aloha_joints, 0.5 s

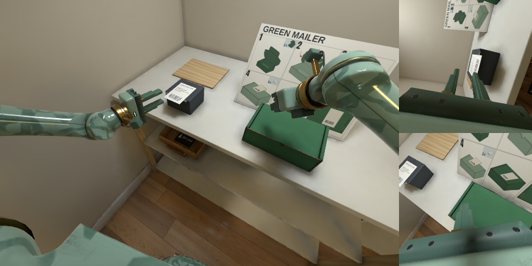R joints 77 29 -59 106 81 -97 -117, 596 -66 153, 52 32 -79, 52 -85 -1, 0. L joints 92 78 -117 115 -63 -38 -111, 561 308 115, 91 -42 -8, -7 3 -100, 30. Torso joints 245. Base. Camera 179 25 474, 60 21 -77, 33 -94 0
[1.599, 1.355, -2.047, 2.013, -1.103, -0.670, -1.935, 0.27, 1.344, 0.510, -1.034, 1.853, 1.410, -1.690, -2.036, 0.00, 0.245, 0.000, 0.000, 0.000]

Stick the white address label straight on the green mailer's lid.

[1.465, 1.136, -2.013, 1.783, -1.155, -0.861, -1.768, 0.27, 1.344, 0.510, -1.034, 1.853, 1.410, -1.689, -2.037, 0.00, 0.245, 0.000, 0.000, 0.000]
